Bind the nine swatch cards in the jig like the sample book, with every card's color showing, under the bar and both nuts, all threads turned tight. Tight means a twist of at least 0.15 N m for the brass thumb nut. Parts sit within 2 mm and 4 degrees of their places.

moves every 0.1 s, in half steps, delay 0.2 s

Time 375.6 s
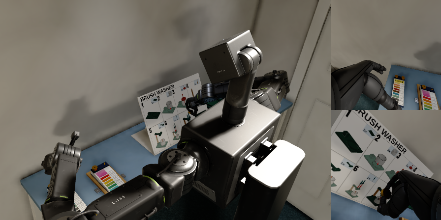C535 R549742593500600500451500587010t514523591i515554592m505537553r492536547l481535543e627668552 L431703455525581553597482482081t512511603i520411604m505410606r492466555l482467550e463656355

hold
hold
hold
hold
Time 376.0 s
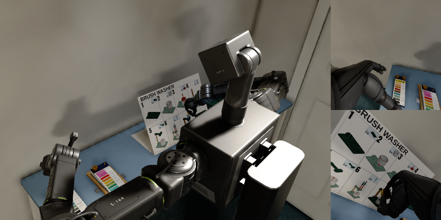C535 R549742593500600500451500587010t514523591i515554592m505537553r492536547l481535543e626668551 L431703454524581553597482483081t512511603i520411604m505410606r492466555l482467550e463656353

hold
hold
hold
R491498488500496500500
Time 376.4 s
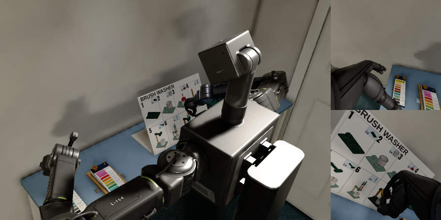C535 R548742593500600500451500587010t514523591i515554592m505537553r492536547l481535543e626668551 L430703454524581553597482483081t512511603i520411604m505410606r492466555l482467550e463656353

R475498474500490500500
R449498447500478500500
R425498424500470500500
R401498401500460500500
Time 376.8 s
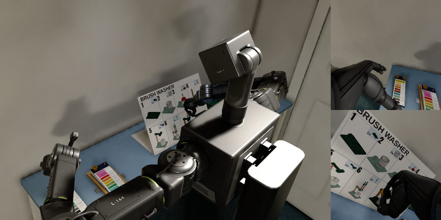C535 R547742591500600500449500586010t514523591i515554592m505537553r492536547l481535543e626668551 L430703454524581553597482483081t512511603i520411604m505410606r492466555l482467550e463656353

R388496389500454500500
R381496382499450502500
R379496378499450502500e420544517
R378496376499450502500
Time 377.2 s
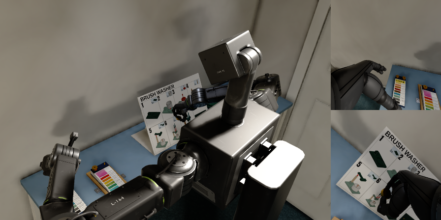C535 R532742577500600500433500574010t514523591i515554592m505537553r492536547l481535543e619673553 L430703454524581553597482483081t512511603i520411604m505410606r492466555l482467550e463656354

R376498378500450500500
R374502384500450500500
R373510396499454502500
R367522418499462502500e370538490
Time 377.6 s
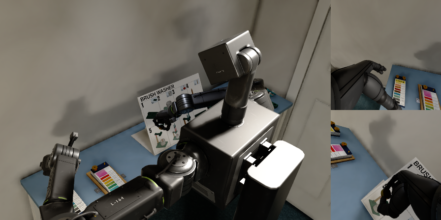C535 R511742557500600500414500551010t514523591i515554592m505537553r492536547l481535543e605681556 L430703454524581553597482483081t512511603i520411604m505410606r492466555l482467550e463657353

R363536440499468502500
R356550462499474502500
R351562479500480503500
R350568488500482503500
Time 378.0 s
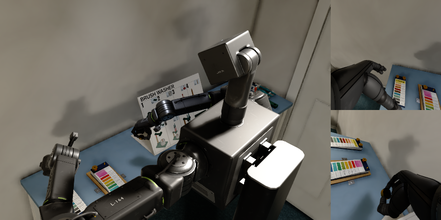C535 R492745542501600500405501531010t514523591i515554592m505537553r492536547l481535543e583689554 L430703454524581553597482483081t512511603i520411604m505410606r492466555l482467550e463657353

R354568491500484503500
R370566493502486501500
R392564494502490501500
R426558499502494504500
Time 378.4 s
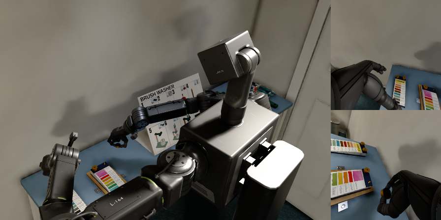C535 R463757538501600499401501517010t514523591i515554592m505537553r492536547l481535543e558693545 L430703454524581553597482483081t512511603i520411604m505410606r492466555l482467550e463657353

R456550502502496504500
R482538504
R496526505
Rt499504498i502493496
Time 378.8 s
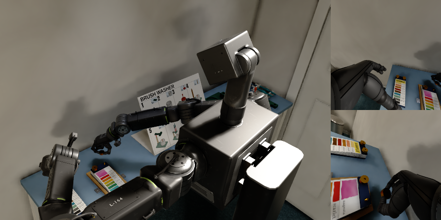C535 R448767536501600499401501511010t514523591i515554592m505537553r492536547l481535543e540695530 L430703454524581553597482483081t512511603i520411604m505410606r492466555l482467550e463657353

hold
R504500501
hold
hold
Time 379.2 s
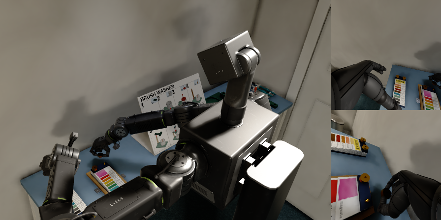C535 R447770537500600500401500511010t514523591i515554591m505537553r492536547l481535543e538696526 L430703454524581553597482483081t512511603i520411604m505410606r492466555l482467550e463657353

hold
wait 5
R506496499
hold
hold
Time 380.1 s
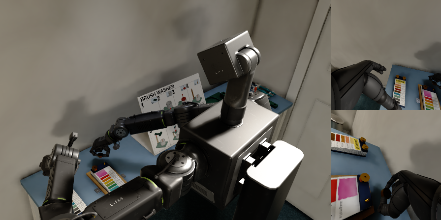C535 R447771537500600500401500511010t513523591i516554591m505537553r492536547l481535543e538696526 L430703454525581553597482483081t512511603i520411604m505410606r492466555l482467550e463657353

hold
R508498496
R510498493
R515500486t501504498i500494498
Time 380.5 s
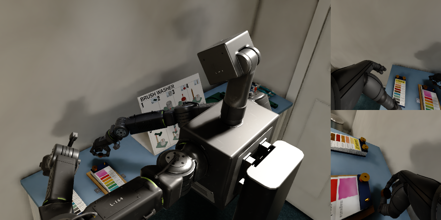C535 R447770537500600500401500511010t513523591i516554591m505537553r492536547l481535543e538696526 L430703454525581553597482483081t512511603i520411604m505410606r492466555l482467550e463657353

R520502480
R525504476
R526504472e520504517
R522504477
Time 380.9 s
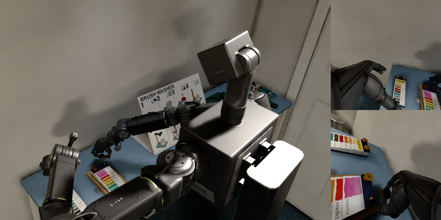C535 R449771535500600500401500511010t514523591i515554592m505537553r492536547l481535543e540697528 L430703454525581553597482483081t512511603i520411604m505410606r492466555l482467550e463657353

R519504482
R513504490
R508504493
hold
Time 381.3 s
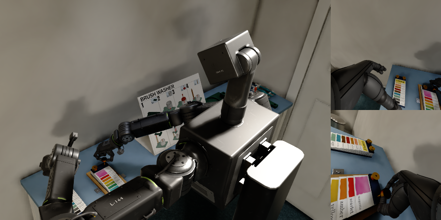C535 R452772531500600500401500511010t514523591i515554592m505537553r492536547l481535543e544698531 L430703454524581553597482483081t512511603i520411604m505410606r492466555l482467550e463656353

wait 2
R503500500
R503502500
R503506500
R503508500
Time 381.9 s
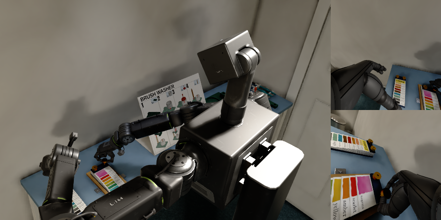C535 R452773531500600500401500511010t514523591i515554592m505537553r492536547l481535543e544699531 L430703454525581553597482483081t512511603i520411604m505410606r492466555l482467550e463656353

R504508501
R504508501
R504508501
R502508501
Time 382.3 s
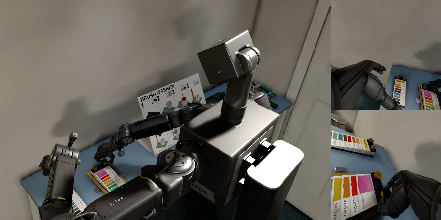C535 R452774531500600500401500511010t514523591i515554592m505537553r492536547l481535543e544699530 L430703454525581553597482483081t512511603i520411604m505410606r492466555l482467550e463656353

R502508501
R503506500
R503496500
R503496500
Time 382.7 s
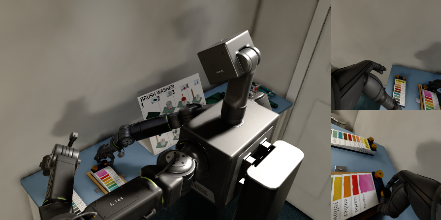C535 R452776531500600500401500511010t514523591i515554592m505537553r492536547l481535543e543700529 L430703454524581553597482483081t512511603i520411604m505410606r492466555l482467550e463656353

hold
hold
hold
hold
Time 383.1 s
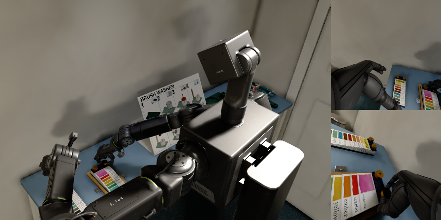C535 R452775531500600500401500511010t514523591i515554592m505537553r492536547l481535543e543700529 L430703454525581553597482483081t512511603i520411604m505410606r492466555l482467550e463656353

Ri501497499m500500501r500500501l500500501
Rt500498500i500504500m500500502
Rt499497500i501505500r500499502l500499502
Rt495498500i504503500m500500502r500499502
Rt491500500i509500500m500500502
Rt489502500i511496500m500500502r500500501l501500501
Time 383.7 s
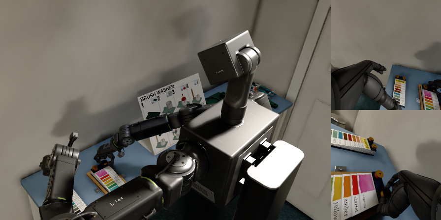C535 R452775531500600500401500511013t514521591i515557592m505537555r492536548l481535544e543700529 L430703454524581553597482483081t512511603i520411604m505410606r492466555l482467550e463656353

Rt491504500i507495500r500500501l501500501
Rt497505499i502494499m500500501
Rt503508499i497492498m500500501r500500501l500500501
Rt506510498i495491497
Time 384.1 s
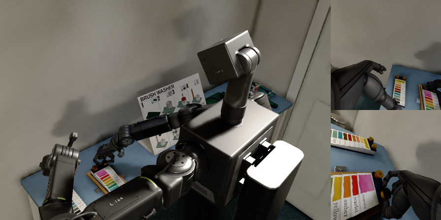C535 R452775531500600500401500511011t503522591i526555592m505537557r492535550l482534545e543700529 L430703454525581553597482483081t512511603i520411604m505410606r492466555l482467550e463656353

Rt507507499m500500501r500500501l500500501
Ri496495498
Rt507505498i495495497
Rt508505497i495495497
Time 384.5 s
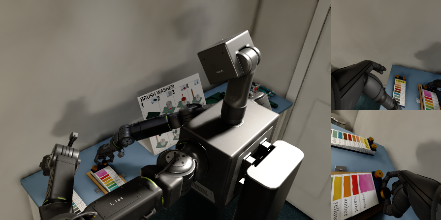C535 R452775531500600500401500511004t504527591i524550591m505537558r492535551l482534546e543700529 L430703454524581553597482483081t512511603i520411604m505410606r492466555l482467550e463656353

Rt509506497i495495497
Rt509506497i495495497m500500501
Rt508506497i495494497
Rt507507497
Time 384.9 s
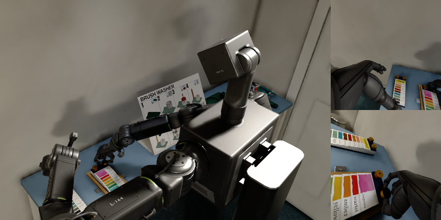C535 R452775531500600500401500511007t508525591i521552592m505537558r492535551l482534546e543699529 L430703454525581553597482483081t512511603i520411604m505410606r492466555l482467550e463656353

Rt506507497
Rt503499499i499500500
Rt502498499i499504500
Rt501497499
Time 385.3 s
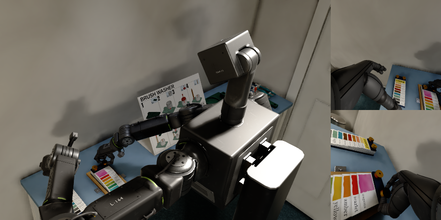C535 R452775531500600500401500511009t514523591i515554592m505537559r492535551l482534546e543699529 L430703454525581553597482483081t512511603i520411604m505410606r492466555l482467550e463656353

Rt498498499i502503499
Rt492500500i507501500
Rt488502500i511498500
Rt488503500i510496500
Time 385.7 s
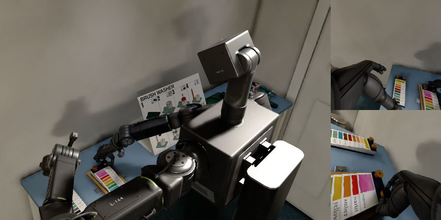C535 R452775531500600500401500511014t515520590i515558592m505537559r492535551l482534546e543700529 L430703454524581553597482483081t512511603i520411604m505410606r492466555l482467550e463656353

Rt494504500i505494500
Rt500507499i499492498
Rt505509498i495491497
Rt507508499i495492497
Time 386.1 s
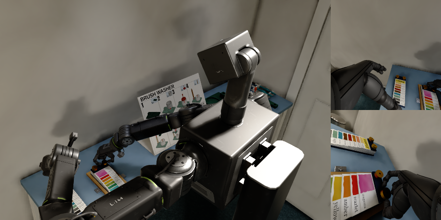C535 R452775531500600500401500511011t503522590i526555592m505537559r492535551l482534546e543700529 L430703454524581553597482483081t512511603i520411604m505410606r492466555l482467550e463656353

Ri496494498
Rt507505498
Rt507505498i495495497
Rt508505497
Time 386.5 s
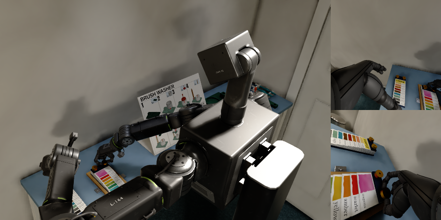C535 R452775531500600500401500511005t504526591i524550592m505537559r492535551l482534546e543700529 L430703454525581553597482483081t512511603i520411604m505410606r492466555l482467550e463656353

Rt508506497i494495496
Rt508506497
Rt508506497i496493497
Rt507507497i498493497
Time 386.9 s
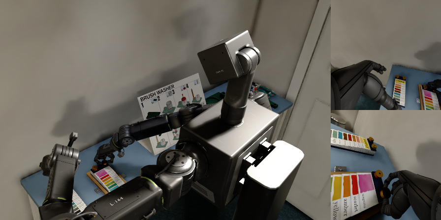C535 R452775531500600500401500511008t508525591i520553592m505537559r492535551l482534546e543699529 L430703454525581553597482483081t512511603i520411604m505410606r492466555l482467550e463656353

Rt504499500i498500500
Rt502498499i499502499
Rt502497499i499504499
Rt500498499i501503499
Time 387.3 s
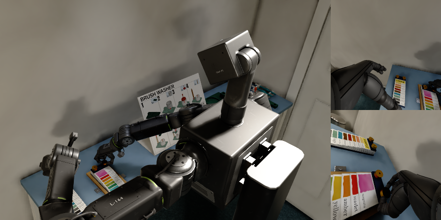C535 R452775531500600500401500511009t514523591i515554592m505537559r492535551l482534546e543699529 L430703454525581553597482483081t512511603i520411604m505410606r492466555l482467550e463656353

Rt495499500i505502500
Rt489501500i510499500
Rt487502500i511496500
Rt491504500i507495500
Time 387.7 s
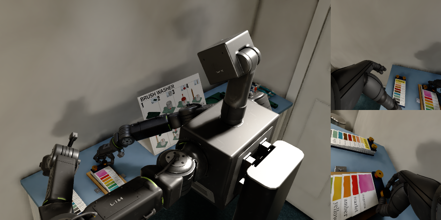C535 R452775531500600500401500511014t515520591i516558591m505537559r492535551l482534546e543700529 L430703454525581553597482483081t512511603i520411604m505410606r492466555l482467550e463656353

Rt497506500i501493500
Rt504509499i497491498
Rt506509498i495491497
Rt507506498
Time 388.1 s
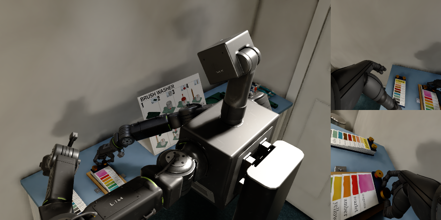C535 R452775531500600500401500511010t503523591i526554592m505537559r492535551l482534546e543700529 L430703454524581553597482483081t512511603i520411604m505410606r492466555l482467550e463656353

hold
Rt507505498i495495497
Rt508505498
Rt508505497i494495497
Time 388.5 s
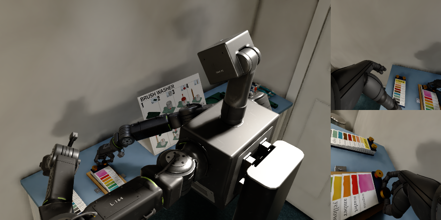C535 R452775531500600500401500511005t505526591i524550591m505537559r492535551l482534546e543700529 L430703454525581553597482483081t512511603i520411604m505410606r492466555l482467550e463656353

Rt509506497i495495497
Rt508506497i495494497
Rt508507497
hold
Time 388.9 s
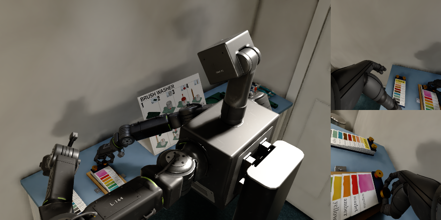C535 R452775531500600500401500511008t510525591i519553592m505537559r492535551l482534546e543700529 L430703454524581553597482483081t512511603i520411604m505410606r492466555l482467550e463656353

Rt503499499i499501500
Rt502497499i499504500
Rt501497499
Rt497498499i503503499
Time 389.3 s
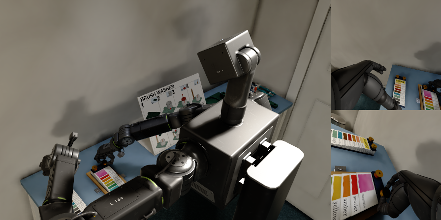C535 R452775531500600500401500511010t515523591i515554592m505537559r492535551l482534546e543699529 L430703454525581553597482483081t512511603i520411604m505410606r492466555l482467550e463656353

Rt491500500i508500500
Rt487502500i511497500
Rt488503500i509496500
Rt495505500i504494499
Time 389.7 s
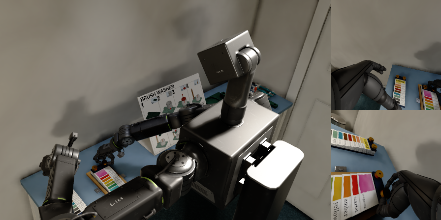C535 R452775531500600500401500511015t514520590i516558592m505537559r492535551l482534546e543700529 L430703454524581553597482483081t512511603i520411604m505410606r492466555l482467550e463656353

Rt502508499i498492498
Rt506510498i495491497
Rt507507499i495493498
hold
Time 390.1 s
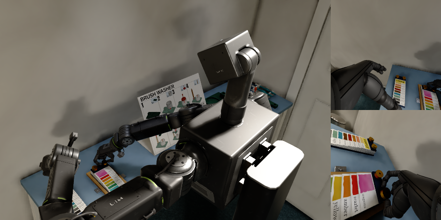C535 R452775531500600500401500511007t503525590i526552591m505537559r492535551l482534546e543700529 L430703454525581553597482483081t512511603i520411604m505410606r492466555l482467550e463656353

Rt507505498
Rt507505498i495495497
Rt508505497
Rt508506497i494495497
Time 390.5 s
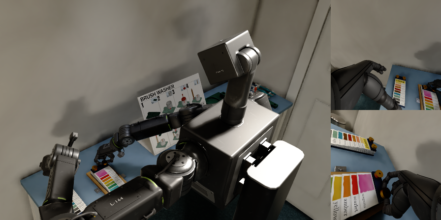C535 R452775531500600500401500511005t505526591i524551592m505537559r492535551l482534546e543699529 L430703454524581553597482483081t512511603i520411604m505410606r492466555l482467550e463656353

Rt508506497
Rt508507497i496493497
hold
Rt503499499i498500499
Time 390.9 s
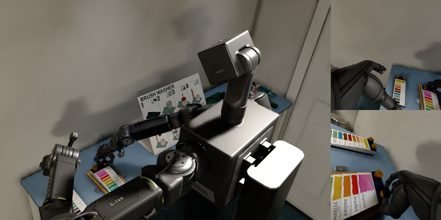C535 R452775531500600500401500511008t511524591i518554592m505537559r492535551l482534546e543699529 L430703454524581553597482483081t512511603i520411604m505410606r492466555l482467550e463656353

Rt502498499i499503499
Rt502497499i500505499
Rt499498500i501503500
Rt494499500i506501500
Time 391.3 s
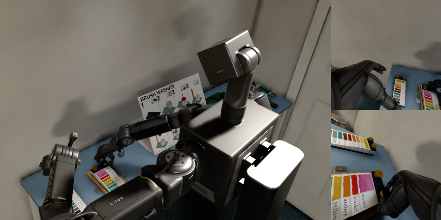C535 R452775531500600500401500511011t515522591i514555592m505537559r492535551l482534546e543700529 L430703454525581553597482483081t512511603i520411604m505410606r492466555l482467550e463656353

Rt488501500i510498500
Rt488503500i511496500
Rt492504500i506495500
Rt499507499i500493499
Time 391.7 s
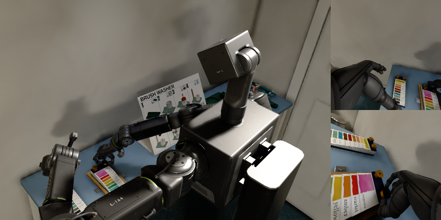C535 R452775531500600500401500511014t510521591i520558592m505537559r492535551l482534546e543700529 L430703454524581553597482483081t512511603i520411604m505410606r492466555l482467550e463656353

Rt504509499i496491498
Rt506509498i495491497
Rt507506499i496494498
Rt507505498
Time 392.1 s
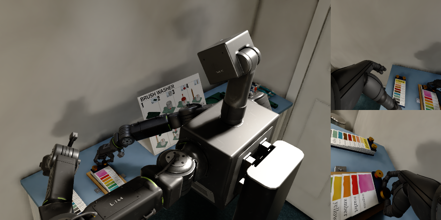C535 R452775531500600500401500511005t503526591i525551591m505537559r492535551l482534546e543700529 L430703454525581553597482483081t512511603i520411604m505410606r492466555l482467550e463656353

Rt508505498i496495497
Rt508505497i495495497
Rt508506497
Rt508506497i495494497
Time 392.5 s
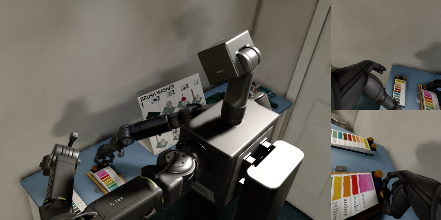C535 R452775531500600500401500511006t506526591i523551592m505537559r492535551l482534546e543699529 L430703454524581553597482483081t512511603i520411604m505410606r492466555l482467550e463656353

Rt508506497i495494497
Rt507507497
Rt506507497
Rt502499499i499501500
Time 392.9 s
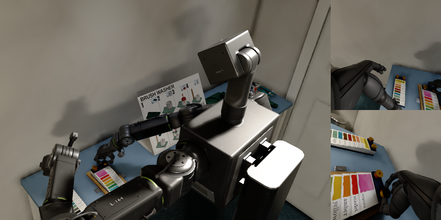C535 R452775531500600500401500511009t512524591i517554592m505537559r492535551l482534546e543699529 L430703454524581553597482483081t512511603i520411604m505410606r492466555l482467550e463656353

Rt502497499i500504500
Rt501497499
Rt496498500i504503500
Rt490500500i509500500
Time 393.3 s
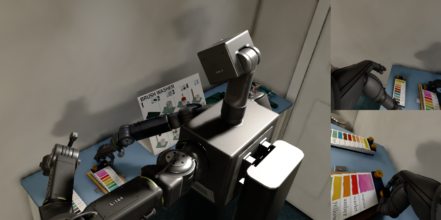C535 R452775531500600500401500511012t515522591i514556592m505537559r492535551l482534546e543700529 L430703454525581553597482483081t512511603i520411604m505410606r492466555l482467550e463656353

Rt487502500i512497499
Rt490504500i508495500
Rt496506500i502494499
Rt503508499i497492498
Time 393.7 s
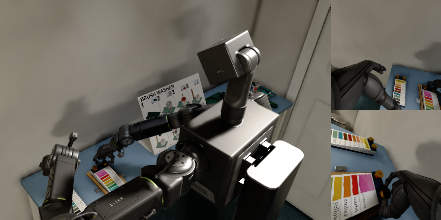C535 R452775531500600500401500511014t509520591i521558592m505537559r492535551l482534546e543700529 L430703454524581553597482483081t512511603i520411604m505410606r492466555l482467550e463656353

Rt506510498i495491497
Rt507507499
Ri496494498
Rt507505498
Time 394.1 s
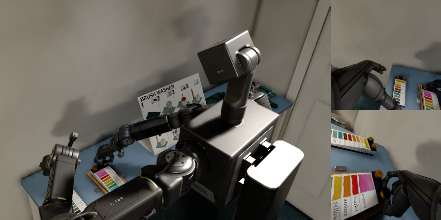C535 R452775531500600500401500511004t504527591i524550591m505537559r492535551l482534546e543700529 L430703454525581553597482483081t512511603i520411604m505410606r492466555l482467550e463656353

Rt508505497i495495497
Rt508505497i494495497
Rt508506497
Rt508506497i495494497
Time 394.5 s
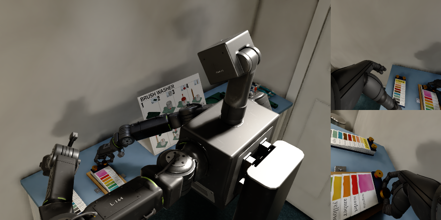C535 R452775531500600500401500511006t506526591i523551592m505537559r492535551l482534546e543699529 L430703454524581553597482483081t512511603i520411604m505410606r492466555l482467550e463656353

Rt508507497
hold
Rt503499499i499500500
Rt502498499i499504500
